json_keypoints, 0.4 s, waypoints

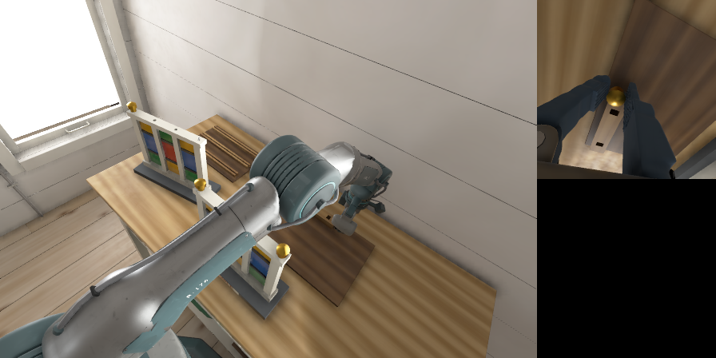R 719 -206 789, 1 0 -100, -100 -1 -1, 27. Base. Camera 141 -202 1500, 60 32 -73, 56 -82 11
{"arm": {"points": [717.8, -205.9, 909.3, 742.3, -206.0, 789.5, 695.8, -206.3, 789.1]}, "base": [0.0, 0.0, 0.000]}

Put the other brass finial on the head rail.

{"arm": {"points": [697.0, -144.0, 970.7, 707.4, -141.8, 850.7, 688.0, -146.7, 850.6]}}
